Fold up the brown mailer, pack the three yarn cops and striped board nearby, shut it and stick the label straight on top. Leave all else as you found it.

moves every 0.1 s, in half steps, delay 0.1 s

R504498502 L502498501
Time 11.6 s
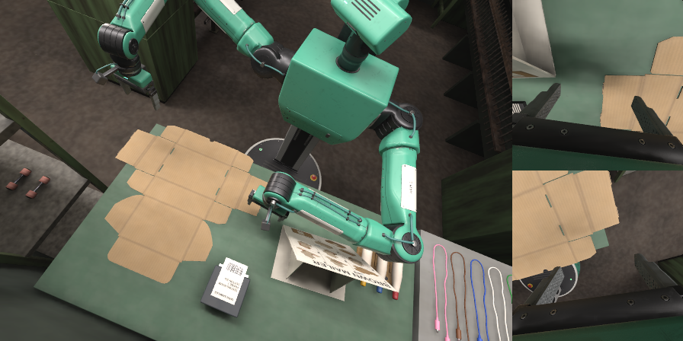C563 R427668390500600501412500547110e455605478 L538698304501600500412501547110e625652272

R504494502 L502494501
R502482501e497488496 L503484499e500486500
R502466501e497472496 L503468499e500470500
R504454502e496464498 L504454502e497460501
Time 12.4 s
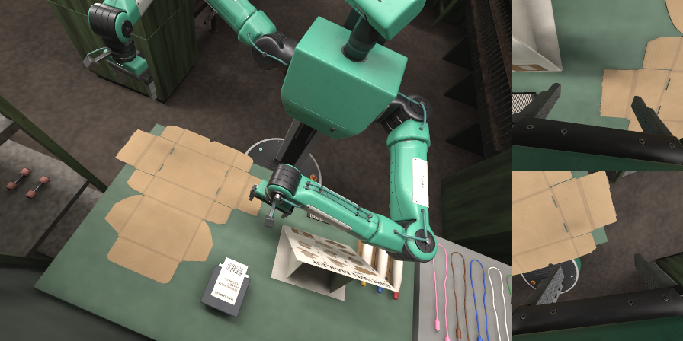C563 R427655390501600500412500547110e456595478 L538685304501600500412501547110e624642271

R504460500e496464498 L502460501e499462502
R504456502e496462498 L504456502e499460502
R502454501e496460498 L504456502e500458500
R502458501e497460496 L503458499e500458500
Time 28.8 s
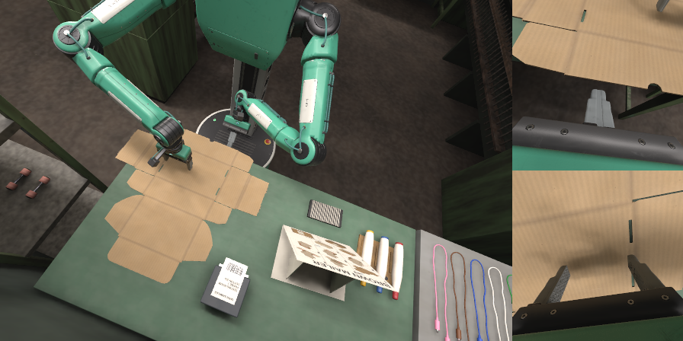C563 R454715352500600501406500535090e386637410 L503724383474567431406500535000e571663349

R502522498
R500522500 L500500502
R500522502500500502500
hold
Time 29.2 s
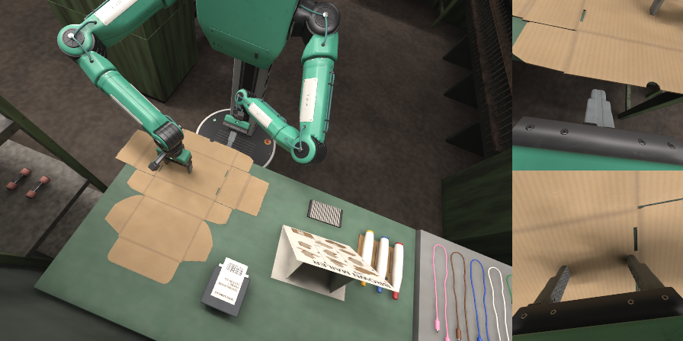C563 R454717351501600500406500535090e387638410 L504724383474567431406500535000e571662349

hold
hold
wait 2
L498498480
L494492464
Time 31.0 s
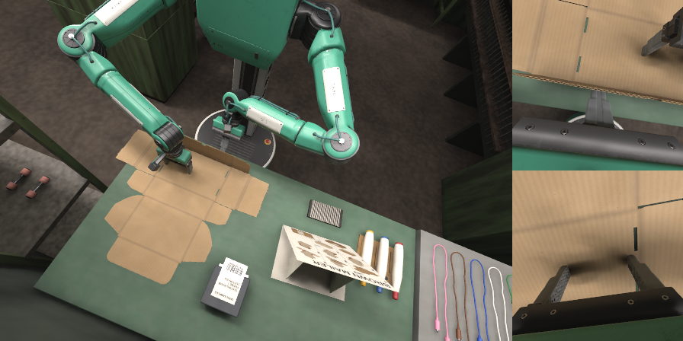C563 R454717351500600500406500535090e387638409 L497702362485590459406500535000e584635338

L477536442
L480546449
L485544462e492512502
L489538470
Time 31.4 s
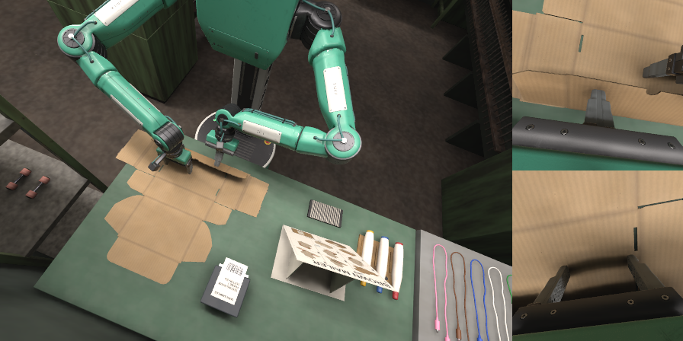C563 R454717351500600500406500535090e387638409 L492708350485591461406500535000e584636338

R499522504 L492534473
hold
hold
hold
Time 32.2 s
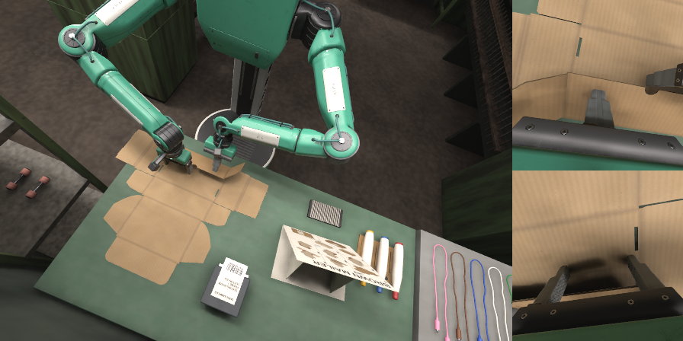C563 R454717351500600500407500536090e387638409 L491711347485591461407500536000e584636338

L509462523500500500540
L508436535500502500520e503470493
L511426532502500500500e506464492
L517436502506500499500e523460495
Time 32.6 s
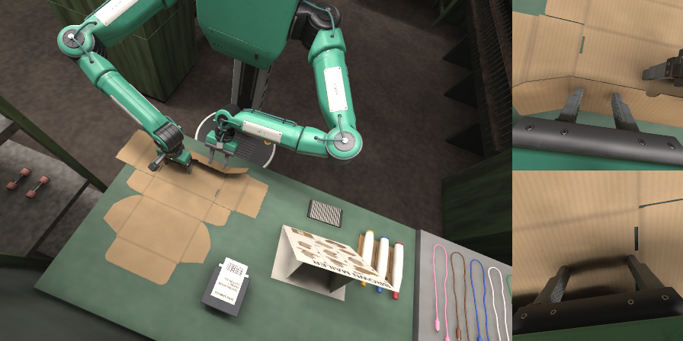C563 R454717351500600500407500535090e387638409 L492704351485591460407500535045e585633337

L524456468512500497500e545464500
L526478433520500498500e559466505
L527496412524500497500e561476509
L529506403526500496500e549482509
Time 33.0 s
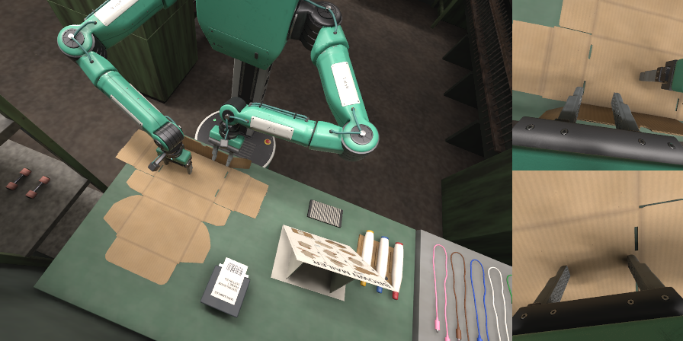C563 R454717350500600500407500535090e387638409 L497694345486594468406498535045e593625337

L527510404526502496500e537488508
L523520411524502497500e515498505
L517530420520500498500e498506500
L510544428518500498500
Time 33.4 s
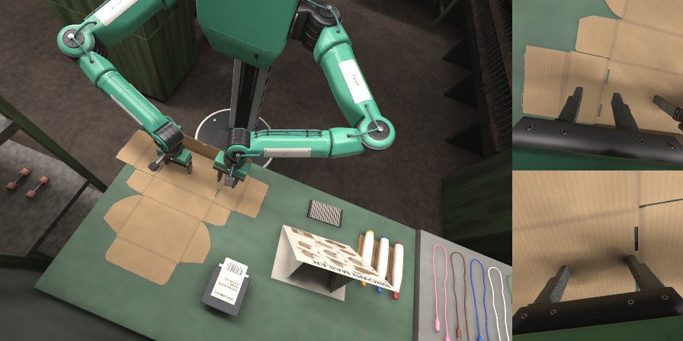C563 R454717350500600500407500535090e387638410 L502696327488598485407494535045e600623339

L507554433516502496500
L504560438516502496500
L502558444514502497500
L503536467
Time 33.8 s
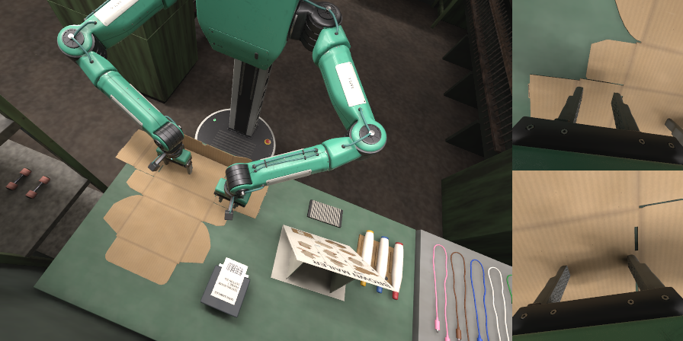C563 R454717350500600500407500535090e387638410 L505708310490600500407491535045e596628339

L501512487
hold
hold
L493522497500502500500
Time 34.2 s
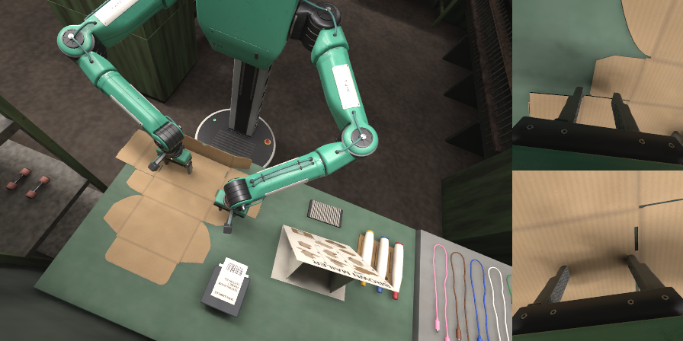C563 R454717350500600500407500535090e387638410 L506712306491600503407490535045e593630339

R499524504 L486540493500504500500
L479532499
L479510505
L483502508
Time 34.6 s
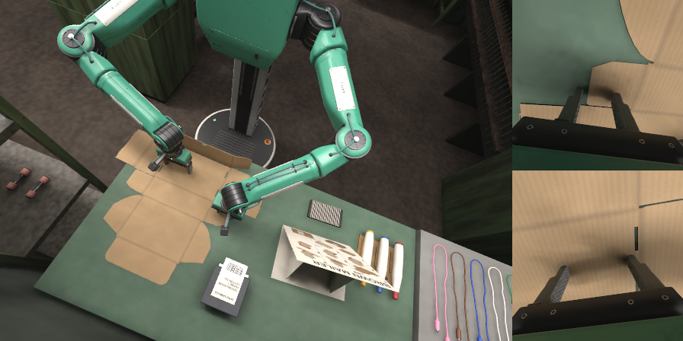C563 R454717350500600500407500535090e387638409 L504718305491600504408491537045e590633338

L491498504
L493480504
L489458505e499478494
L481444508e496470493
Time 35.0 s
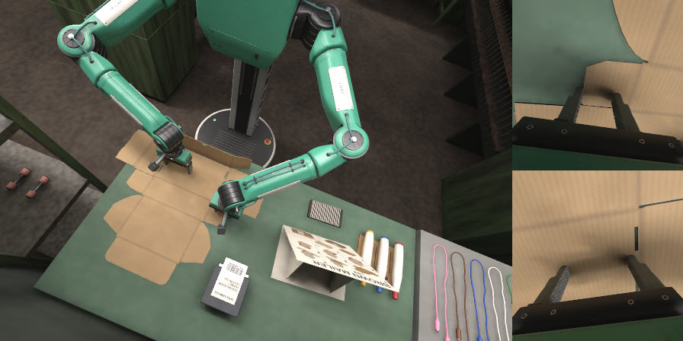C563 R454717350500600500407500535090e387638410 L502717306492600503407491537045e589633338

L470442513
L463450517
L461458517503502503500
L477468509505502511500
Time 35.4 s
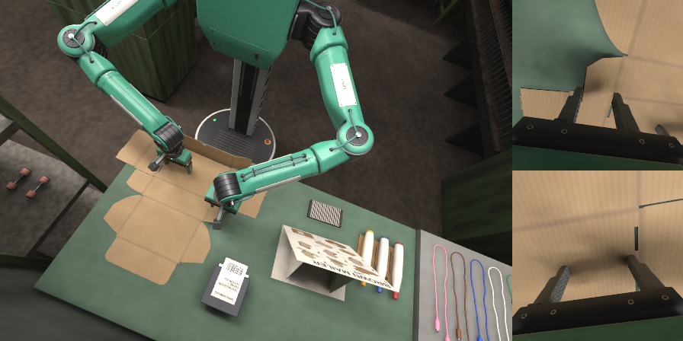C563 R454717350500600500407500535090e387638410 L499706307492600503407492537045e587627337

L502478500506500517500
L536508486508500519500
L552538478508500519500
L545568482505500515500e539540518
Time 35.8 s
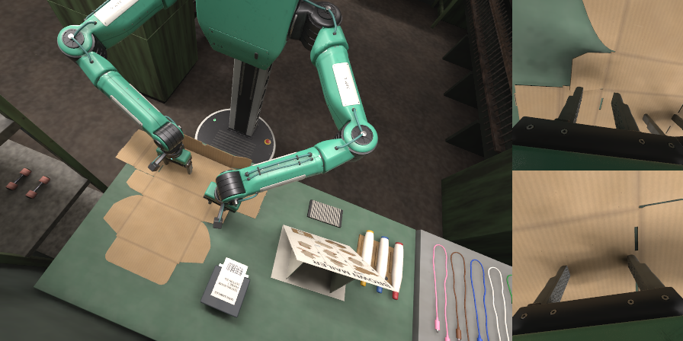C563 R454717350500600500407500535090e387638409 L497701307483598507409481537045e592628338

L524576488505500511500e515538513
R499524504 L507554496
hold
L498500500
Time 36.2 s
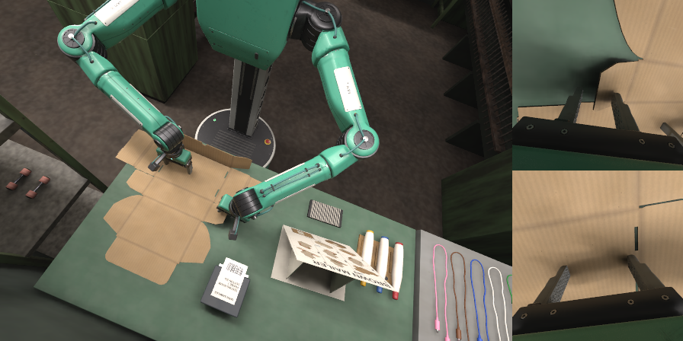C563 R454717350500600500407500535090e387638410 L504715305475596511411472536045e597635341

hold
L498498500
L491494504500500498500
L481486508503500495500
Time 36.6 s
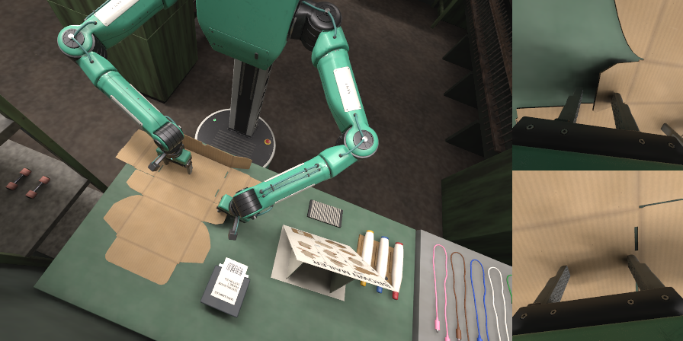C563 R454717350500600500407500535090e387638409 L504715305475596511411473536045e597635341

L478472511511504487500
L476458510518506482500
L472456510522506479500
L468464513525506476500
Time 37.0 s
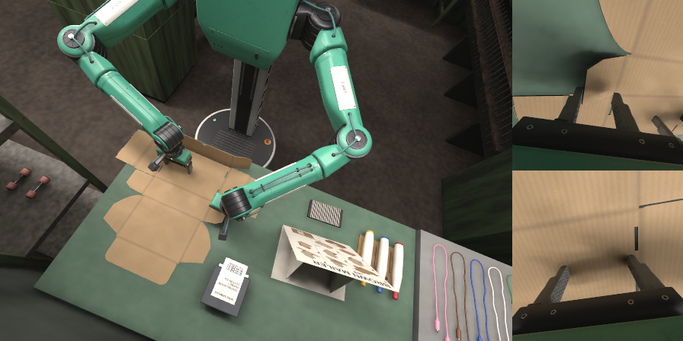C563 R454717350500600500407500535090e387638409 L500710307483597518410477536045e590633338

L466476514525506476500
L464484514525506474500
L465496516525506474500
L465504516525504474500
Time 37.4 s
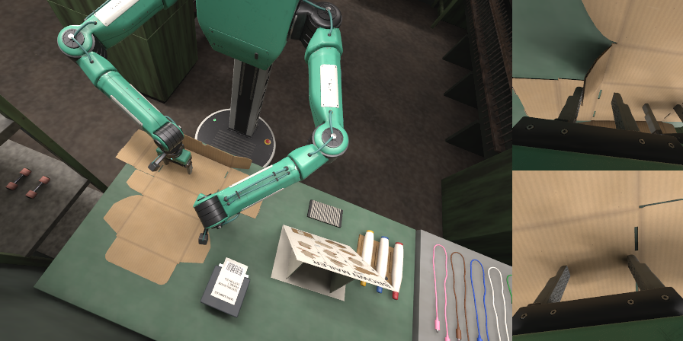C563 R454717350500600500407500535090e387638409 L492703309503592538408488537045e571631336

L470512521524502472500
L473512525522502472500
L484508518513500483500
hold
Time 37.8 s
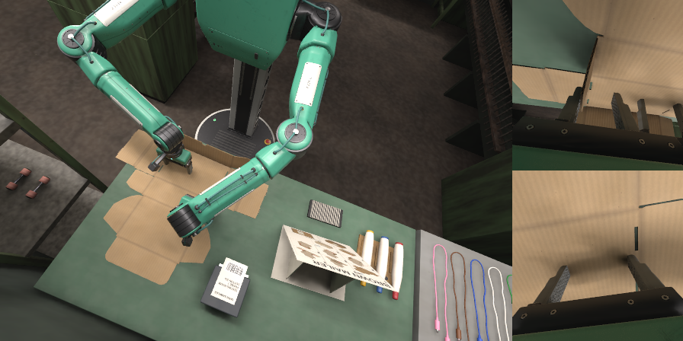C563 R454717350500600500407500535090e387638409 L486705314521582553407499537045e548634339

L502502502500500500500
hold
L500500500500500500460
L507500496500500500460e498494500
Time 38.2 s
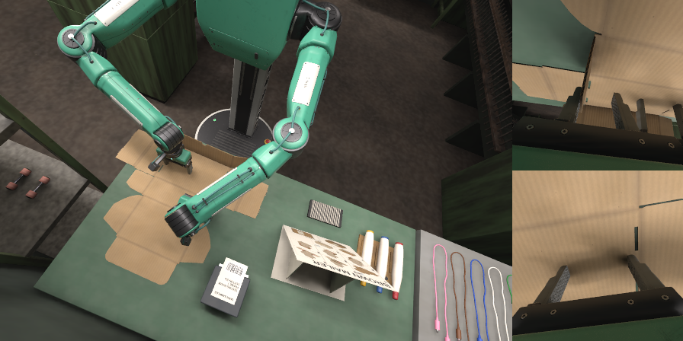C563 R454717350500600500407500535090e387638409 L486705314521582553407500537045e545635340

L519500492500500500463
L524500488
L515500493
L509500496498500502500
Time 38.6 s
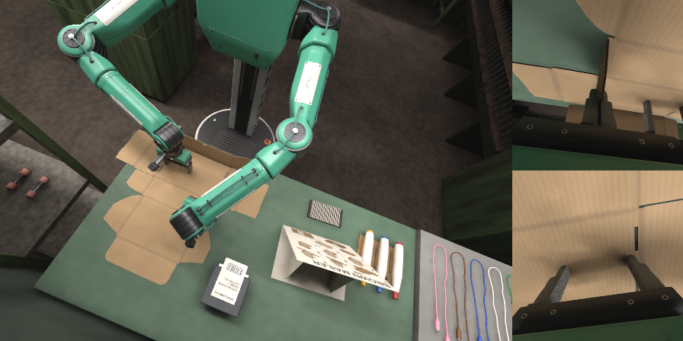C563 R454717350500600500407500536090e387638410 L490705312522582553407501537002e547633339

L508500498495500503500
L509500504485500505500
L510498510472500511500
L511498512464498514500
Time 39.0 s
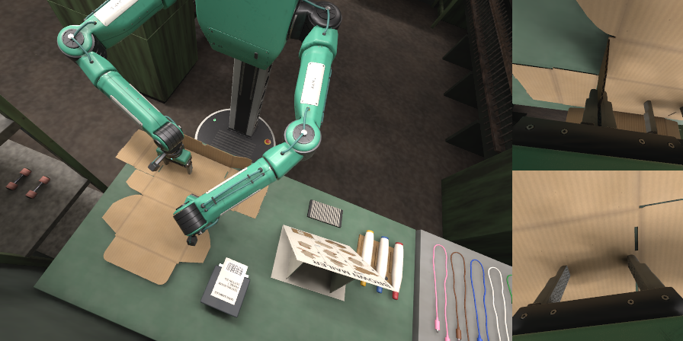C563 R454717350500600500407500536090e387638409 L490705313520585549407499538002e553632338

L511498514462498513500e581470488
L511500514462498513500
L511500514464500512500
L511500514464500514500
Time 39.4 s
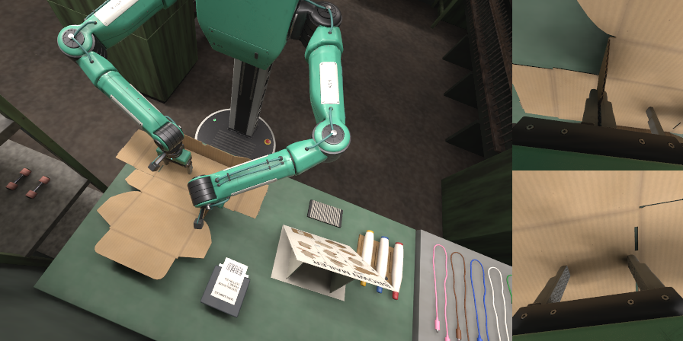C563 R454717350500600500406500535090e387638409 L492704316508597522407499538002e571627335

L511500514464498514500
L511502514462498513500
L509504512462498513500
L509506512462500515500
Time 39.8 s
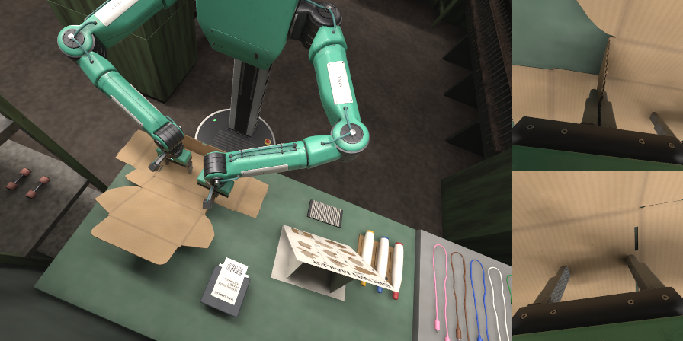C563 R455717350500600500406500535090e387638409 L493705320499600499407499538002e583625336

L509506512464500514500
L509506512464498512500e526502504
L509508512464498512500e522510505
L510518516474498510500e516520507
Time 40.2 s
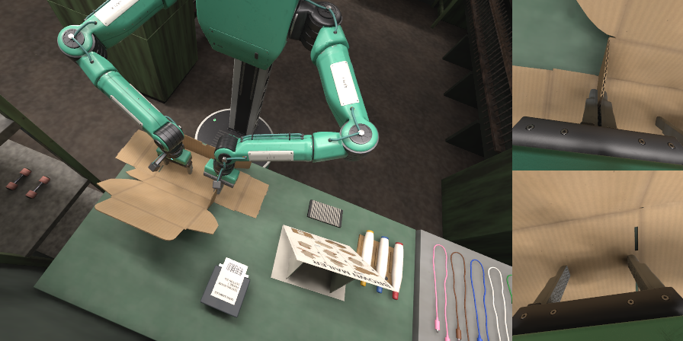C563 R455717350500600500406500535090e387638409 L495706323487594469407500538002e590625337

L513532522e510524506
L517548529505498497500e499522504
L518564535519498492500
L516564527521498491500
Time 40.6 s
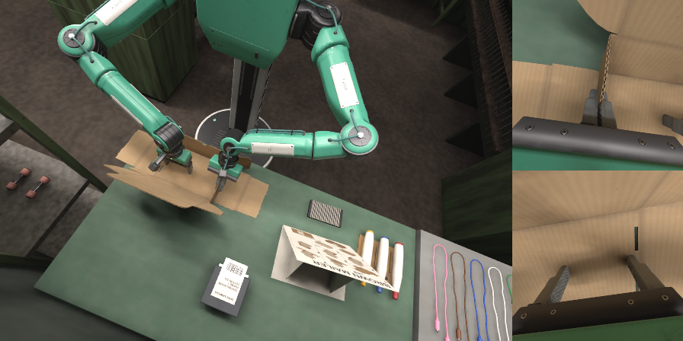C563 R455717350500600500406500535090e388638409 L496710327483590460408500538003e593628338

L512558516517498492500
L508548508
L506534501
hold
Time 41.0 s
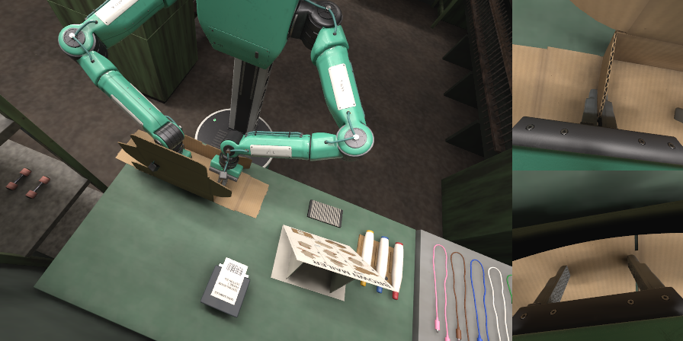C563 R455717350500600499406500535090e388638409 L498716331486592464407500538003e592632339

hold
hold
R492498508500502500460 L503524495
R482474510500504498460 L503526495
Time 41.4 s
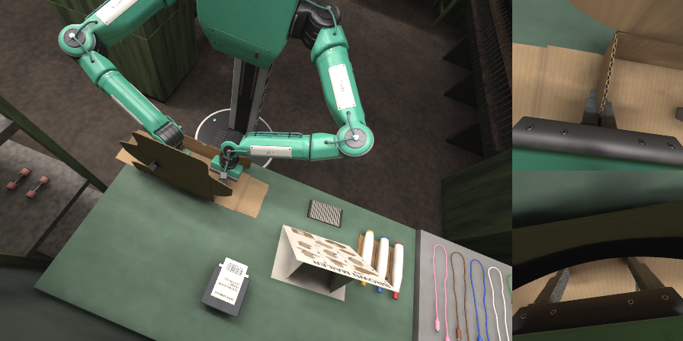C563 R455717350500600499406501535090e388638409 L498717331486592465408500538002e592632339

R464462512492504492460
R450468515486504483460
R435480519481504478460
R427488521478504474472
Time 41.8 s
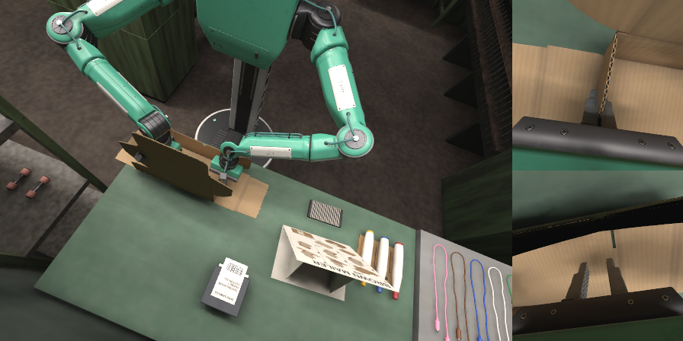C563 R448711353507600494408508537028e379636418 L498717330486593465408500538002e592632339

R425492521475504471500
R425492521475504471500
R427490521475502471500
R428490518477502472500
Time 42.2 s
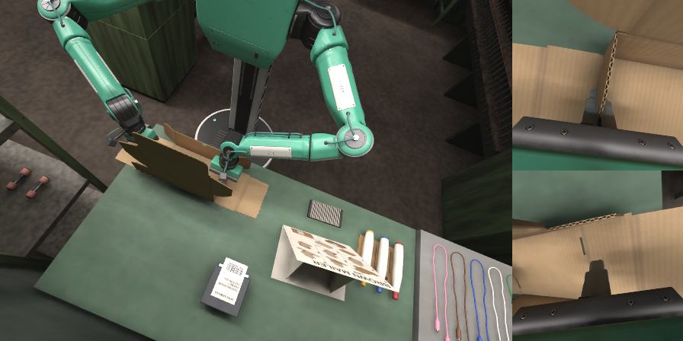C563 R430708358528592474414536536000e364636442 L498717330486593465408500538002e592632339

R430494508480504474500
R434500488483504479500
R443512457489502486500
R459520429494500493500
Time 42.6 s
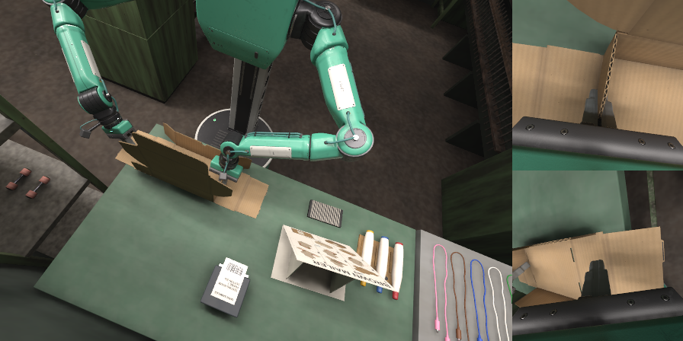C563 R414707357543581461423555531000e359635460 L498717330486593465407500538002e592632339

R489520425498500498500
R517514441e519514440
R545506480e509502467
R562502519
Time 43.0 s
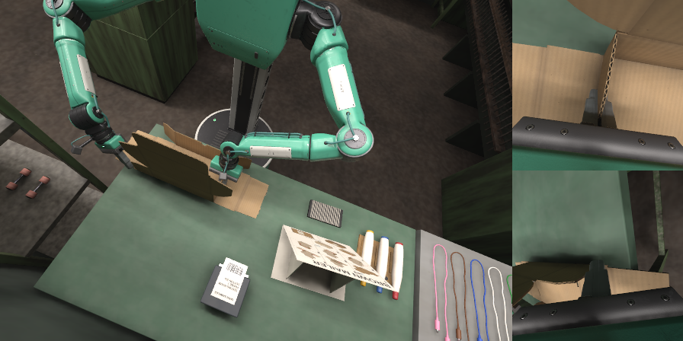C563 R413711345545580460424558530000e362640451 L498717330486593465407500538002e592632339

R576502544498500502500
R577502552497502505500
R580502544496504509500
R580500527497506513500
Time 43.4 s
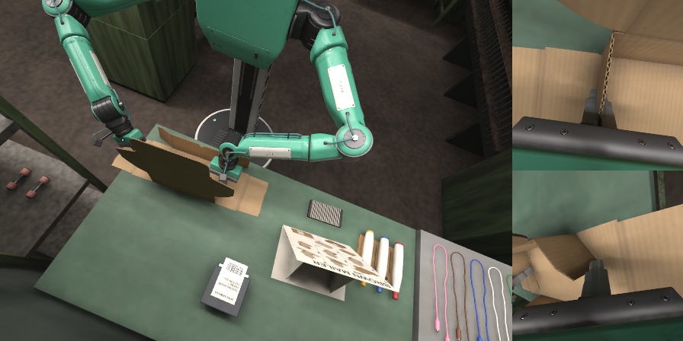C563 R427711353541581458422555530000e361639453 L498717330487593466407501536002e591632339

R584498502494508518500
R581498478493508522500
R568498454493508522500
R552498439494508520500
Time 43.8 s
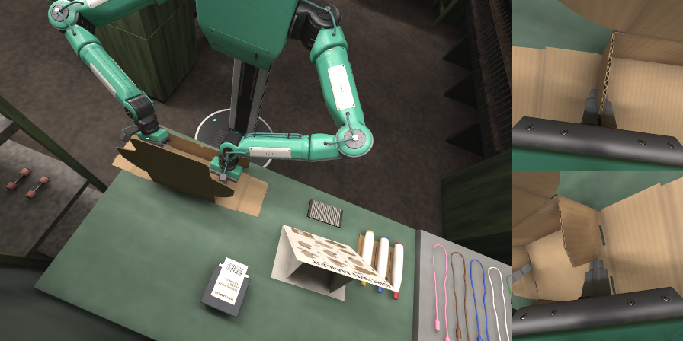C563 R444711353527584453417545532000e366644445 L498717330487593466407501536002e592632339

R529500438497504515500
R510500446498502511500
hold
R488498503 L503526503506504499500
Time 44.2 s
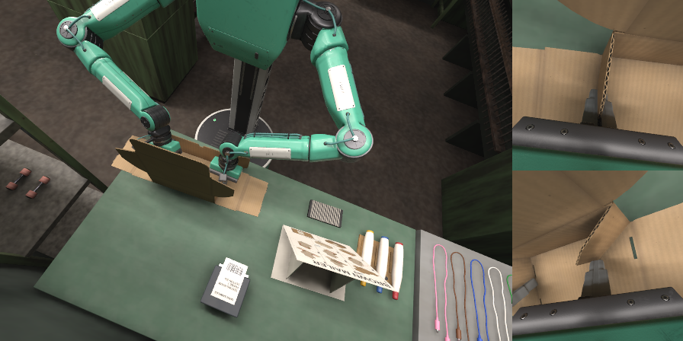C563 R450711341517585450414538534000e374648431 L498717330487593465407500536002e591632338

R481494545499500496500
R468492575501500494500
R445490582503498497500
R429490577509496502500
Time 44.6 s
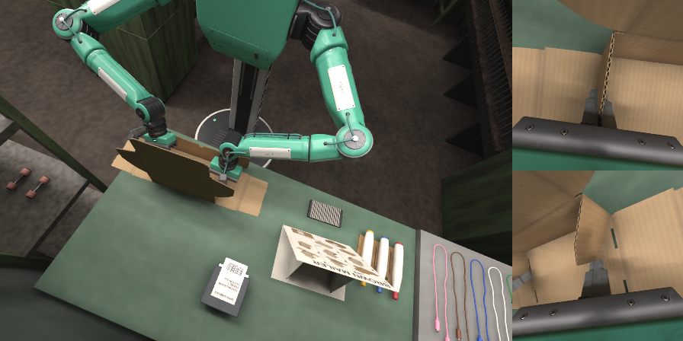C563 R444710352519585450415540534000e369646439 L498717330487593465407500536002e591632339

R429494577520494506500
R436500582531492511500e470448542
R446502586536492514500e478452530
R457500590536494514500
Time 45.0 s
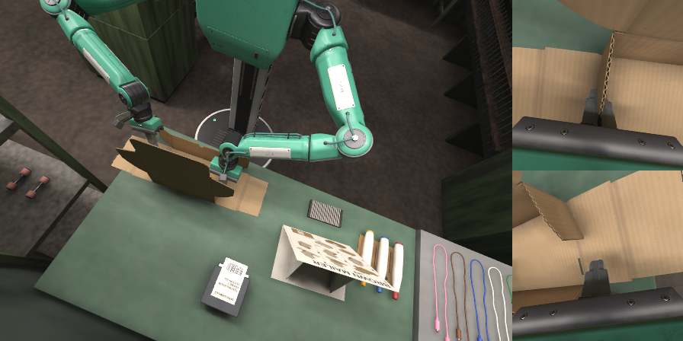C563 R430709369516592465411529535000e361637453 L498717330487593465407501536002e592632339

R480502593536496516500
R503504596535496517500
R521502594533496517500
R533502591528498516500
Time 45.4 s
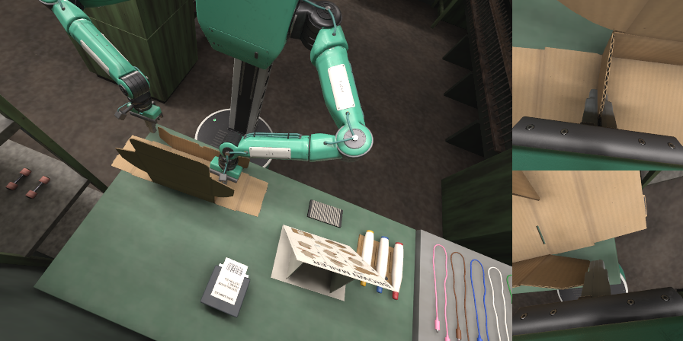C563 R426709389506599489408510537000e359632457 L498717330487593465407501536002e591632339

R549502571519498510500
R560502548
R557500508e516516453
R540500470e520508442
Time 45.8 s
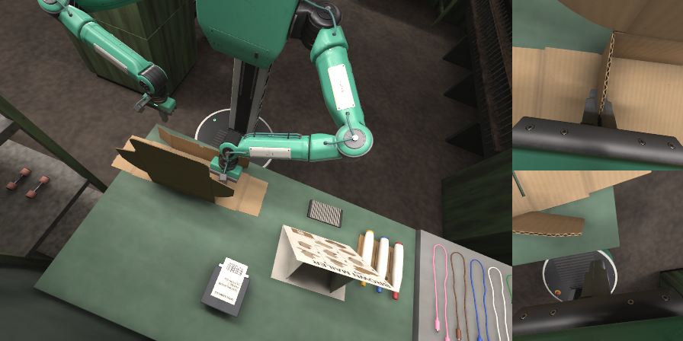C563 R436710402500600500407500536000e360635452 L498717330487593465407501536002e591632339

R507500441
R477500425
R475498415
R488498412
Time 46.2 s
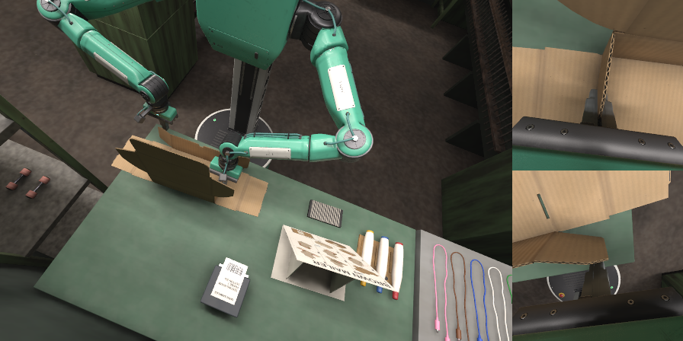C563 R436710389500600500407500537000e364635443 L498717330487593465407501536002e591632339

R515500411
R541500417
R567498432
R587500448
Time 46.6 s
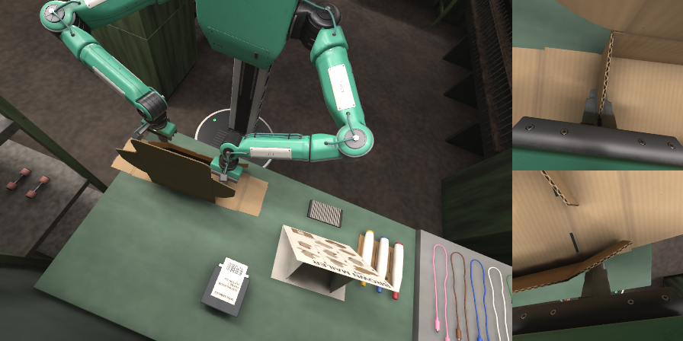C563 R440709372499600501407499537000e370636431 L498717329487593466406500535003e592632339

R595504474
R581502504
R561500525
R544500533
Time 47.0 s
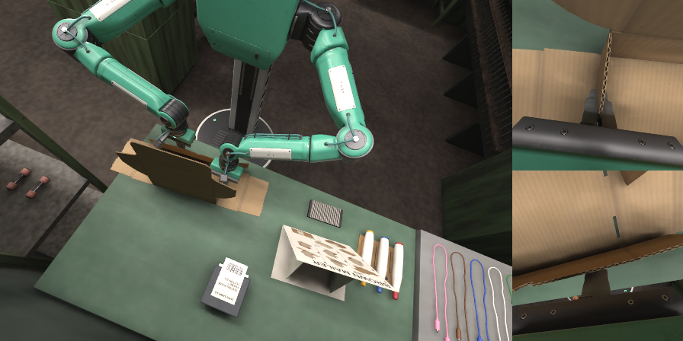C563 R458709369499600500407499536000e380640417 L499717329488593465406501535003e592632338

R526500525
R506500507
R473500481
R440496462
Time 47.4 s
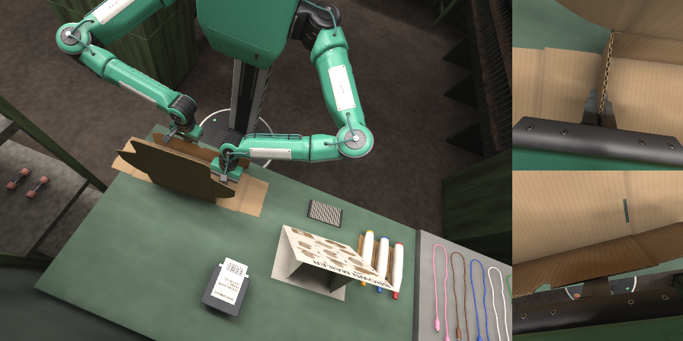C563 R463710373499600500407500536000e382641416 L498717329488593465406501535003e592632338

R418480473
R410466494
R439472503
hold
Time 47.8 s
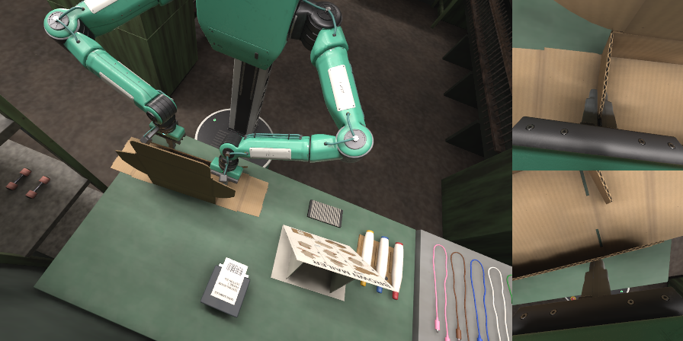C563 R446705368500600500407500537000e375636423 L498717329488593465406501535003e592632339

hold
hold
R489510515497494503500
R478520530493488504500
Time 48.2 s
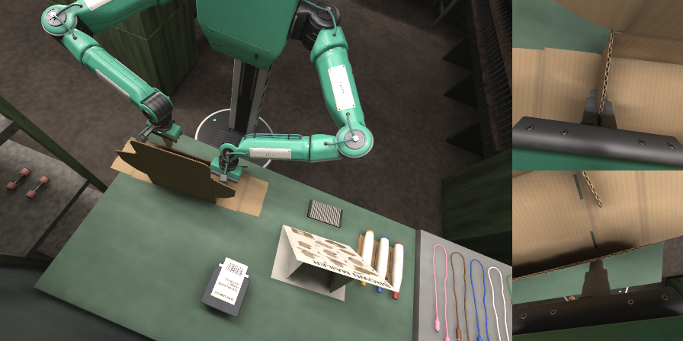C563 R445704369500600500407500536000e373635424 L498717329488593465406501535003e591632339

R471526537490488502500
R469526534490490502500
R465524528490494502500
R464522524489498505500
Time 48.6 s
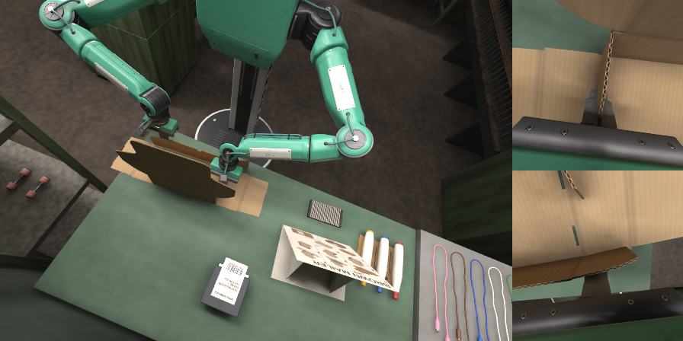C563 R439710376498600493404500528000e369636433 L498717329488593465406501535003e592632339

R470518521491500504500
R478514513494500501500
R480508492
R480504474
